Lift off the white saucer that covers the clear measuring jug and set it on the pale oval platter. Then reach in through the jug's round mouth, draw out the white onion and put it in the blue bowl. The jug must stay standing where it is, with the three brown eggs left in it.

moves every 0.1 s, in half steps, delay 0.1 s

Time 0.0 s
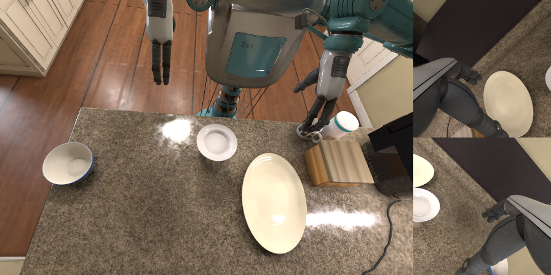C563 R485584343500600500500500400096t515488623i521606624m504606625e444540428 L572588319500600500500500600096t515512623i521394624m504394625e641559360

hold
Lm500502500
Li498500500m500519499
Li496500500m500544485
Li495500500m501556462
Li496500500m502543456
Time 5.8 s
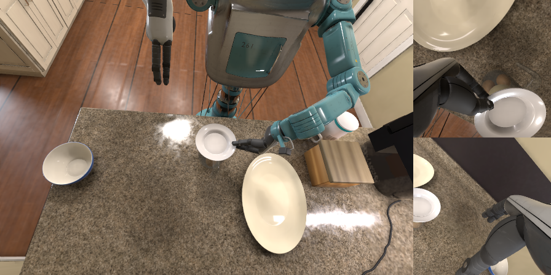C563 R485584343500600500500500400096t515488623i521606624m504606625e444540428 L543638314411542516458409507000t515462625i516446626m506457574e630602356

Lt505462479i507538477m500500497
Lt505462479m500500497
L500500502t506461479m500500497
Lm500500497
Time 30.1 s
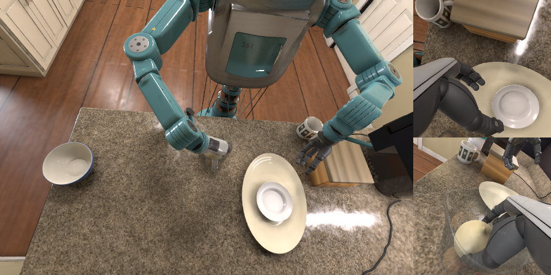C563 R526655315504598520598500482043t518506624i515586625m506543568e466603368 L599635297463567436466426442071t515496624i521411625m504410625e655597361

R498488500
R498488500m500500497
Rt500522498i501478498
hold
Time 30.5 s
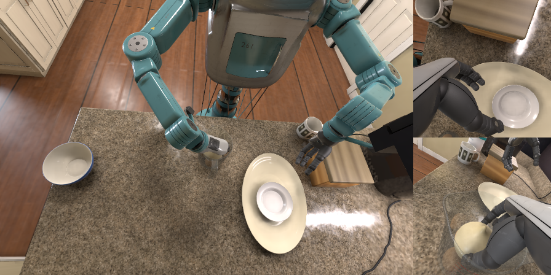C563 R526653315504598520598500482041t516508624i515584625m506544565e465602368 L599635297463567436466426442071t515496624i521411625m504410625e655597361

Rm500501499
R500498500
R500488500
R500476500
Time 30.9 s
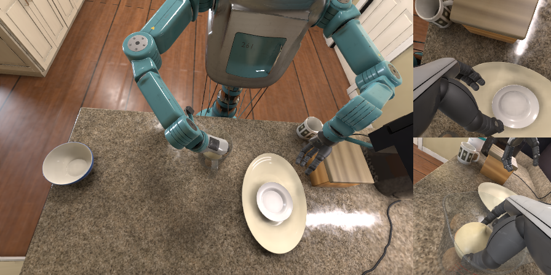C563 R526653315504598520598500482041t516508624i514584626m506544563e465602368 L599635297463567436466426442071t515496624i521411625m504410625e655597361

R500466500
R500462500
R500448500
R500434502e495466497
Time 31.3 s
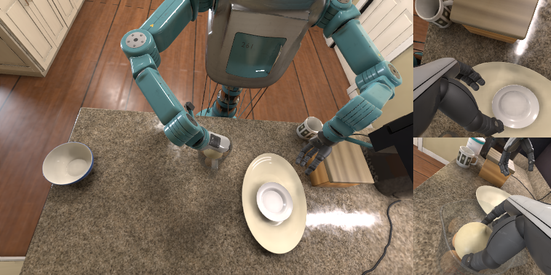C563 R526646315504598520598500482041t516508624i514584626m506544563e464598368 L599635297463567436466426442071t515496624i521411625m504410625e655597361

R502424502e495458497
R502420502
R500426502
R500438500t502522498
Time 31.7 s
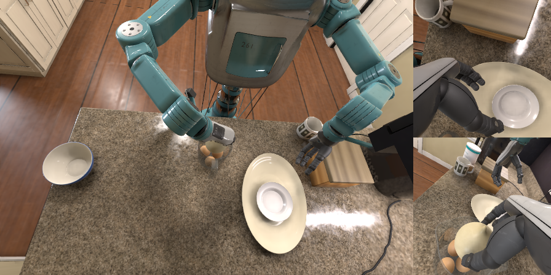C563 R526632316504598520598500482041t516508624i514584626m506544563e463592367 L599635297463567436466426442071t515496624i521411625m504410625e655597361

R500464500
R500484500
hold
hold
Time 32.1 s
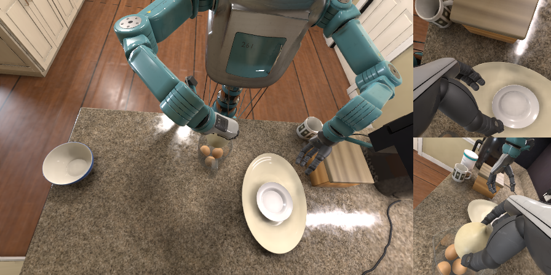C563 R526623316504598520598500482041t516508624i514584626m506544563e464588367 L599635297463567436466426442071t515496624i521411625m504410625e655597361

R474500497500512500500
R448500494500526500500
R432500494500534500500
R430498494500536500500
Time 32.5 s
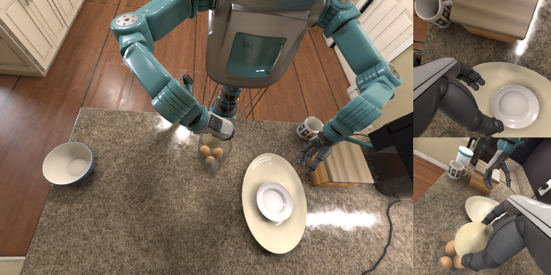C563 R519623315506598520595500470041t516508624i514584626m506545563e457588372 L599635297463567436466426442071t515496624i521411625m504410625e655597361

R428498492500536500500e455492542
R428498492500538500500
R428498494500538500500
R428498494500536500500
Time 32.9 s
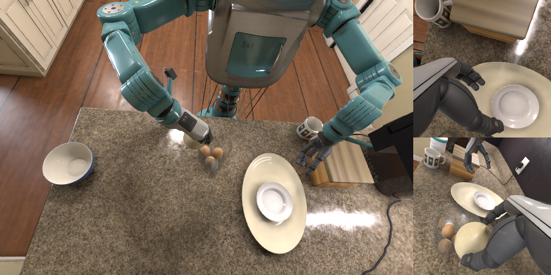C563 R506623313511598518586500448041t516508624i514584626m506545563e450587378 L599635297463567436466426442071t515496624i521411625m504410625e655597361

R428498494500536500500
R428498494500536500500
R428500494500538502500
R428498492500538502500
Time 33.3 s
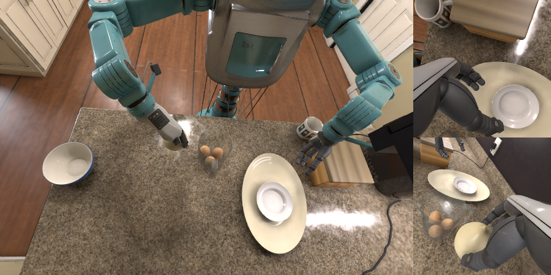C563 R489623311516598514566500425041t516508624i514584626m506545563e442587389 L599635297463567436466426442071t515496624i521411625m504410625e655597361

R430498492500536500500
R428498492500536500500e483492531
R428498494500536500500e484488529
R428498494500538500500
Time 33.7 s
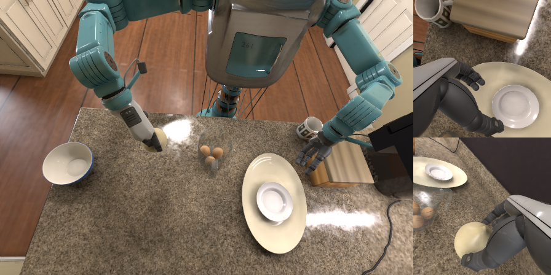C563 R475623309519598510546500411041t516508624i514584626m506545563e439586394 L599635297463567436466426442071t515496624i521411625m504410625e655597361

R430500494500538500500
R432498492500536502500
R436500495500536502500
R440502494500536500500
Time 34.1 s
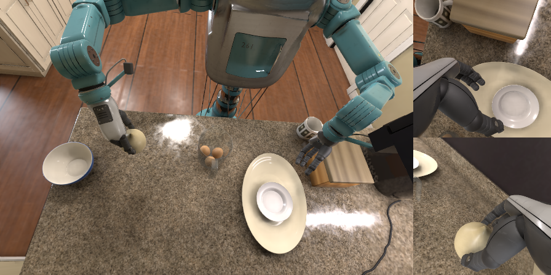C563 R461622307521598505521500402041t516508624i514584626m506545563e436585399 L599635297463567436466426442071t515496624i521411625m504410625e655597361

R444504495500538500500
R446506495500536502500
R436510495500534502500
R422514492500530500500
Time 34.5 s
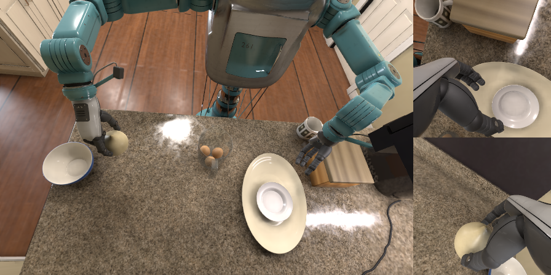C563 R448623305521598499494500400041t516508624i514584626m506545563e435585402 L599635297463567436466426442071t515496624i521411625m504410625e655597361

R408522490500526500500
R402528488500526502500
R400534490500528502500
R404538491500528502500e511506474
